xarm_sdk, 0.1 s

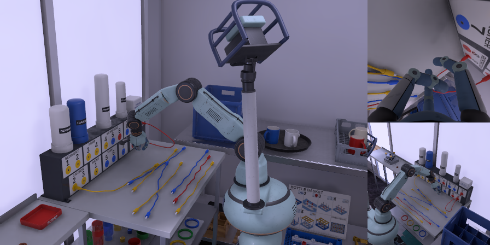R 606 -132 72, 14 -48 -87, 28 -82 50, 28, tips 0 28 102, 16 10 146, -17 9 146. Base. Camera -283 1545 889, 33 -88 -33, -93 -36 2
arm.set_servo_cartesian([605.8, -132.1, 71.6, 150.1, 1.3, 18.1])
arm.set_gripper_position(169)
arm.move_thumb(0.0, 28.4, 102.3)
arm.move_index(16.3, 9.5, 146.2)
arm.move_middle(-16.8, 9.2, 146.3)
base.move(0.0, 0.0, 0.0)

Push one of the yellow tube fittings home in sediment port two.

arm.set_servo_cartesian([597.8, -105.8, 56.4, 152.0, 0.2, 10.6])
arm.move_thumb(0.0, 28.3, 102.4)
arm.move_index(16.0, 9.0, 146.2)
arm.move_middle(-16.5, 9.3, 145.9)
base.move(0.1, 0.0, 0.0)
